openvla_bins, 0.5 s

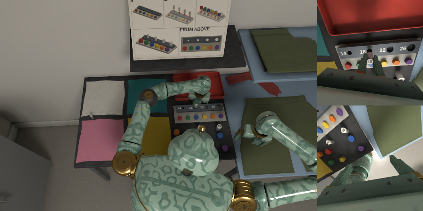R 425 165 1018, 0 46 89, 96 24 -12, 110. L 222 -9 1270, 0 47 89, 97 23 -12, 17. Base. Camera 1197, 0 -46 -89

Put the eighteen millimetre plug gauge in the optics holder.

128 128 128 128 128 128 255 127 130 137 128 128 128 0 128 128 128
